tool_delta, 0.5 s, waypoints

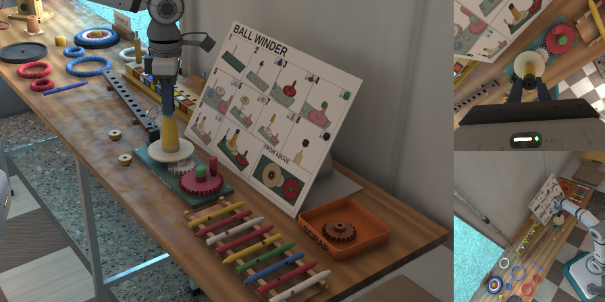R -127 592 1184, -2 100 0, -2 0 -100, 28. Base. Camera 745, 0 51 86, 100 0 0

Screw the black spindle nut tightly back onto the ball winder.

R500499500501500558494 B500500500
